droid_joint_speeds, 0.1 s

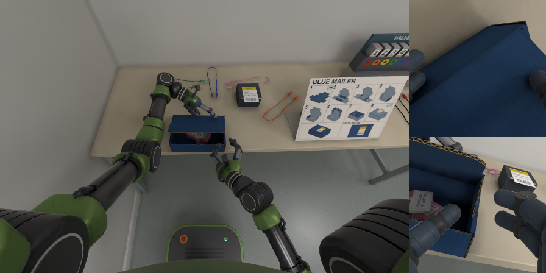R joints -25 -34 137 26 -37 54, 443 -79 967, 98 3 -19, 9 -94 34, 32, tips 0 -25 145, 12 24 147, -12 24 146. L joints -5 40 54 71 -107 72, 647 -3 892, -4 -55 -84, -50 -71 49, 102, tips 0 60 145, 12 -58 147, -12 -59 147. Torso joints 585. Base. Head 0 58. Camera 101 0 1576, 53 0 -85, 0 -100 0

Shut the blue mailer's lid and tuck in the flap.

[-0.78, 0.37, 0.26, -1.17, -1.19, 0.25, 0.74, 0.000, 0.000, 0.000, 0.000, 0.000, 0.000, 0.000, 0.000, 0.000, 0.00, 0.00, 0.00, 0.00, 0.00, 0.00, 0.20, 0.000, 0.000, 0.000, 0.000, 0.000, 0.000, 0.000, 0.000, 0.000, 0.000, 0.000, 0.000, 0.00, 0.00, 0.00]
